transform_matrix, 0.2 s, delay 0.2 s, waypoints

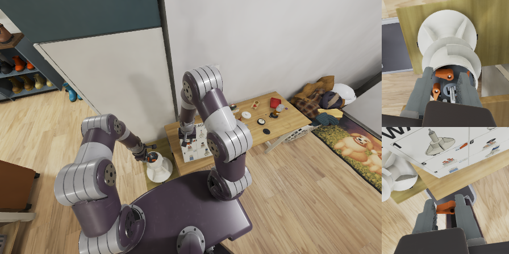R 366 -147 261, 0 0 -100, -33 -94 0, 28. L 418 136 134, 2 -1 -100, 95 -31 2, 35. Base. Camera 11 -27 955, 53 -21 -82, -37 -93 0
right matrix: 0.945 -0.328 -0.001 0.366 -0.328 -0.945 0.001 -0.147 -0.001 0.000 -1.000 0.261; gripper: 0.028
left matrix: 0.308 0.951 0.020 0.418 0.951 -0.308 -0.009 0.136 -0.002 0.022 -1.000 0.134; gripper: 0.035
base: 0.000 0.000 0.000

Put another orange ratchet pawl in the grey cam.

right matrix: 0.945 -0.328 0.000 0.368 -0.328 -0.945 0.000 -0.143 0.000 0.000 -1.000 0.259; gripper: 0.022
left matrix: 0.686 0.727 0.015 0.407 0.728 -0.686 -0.013 0.160 0.001 0.020 -1.000 0.190; gripper: 0.041
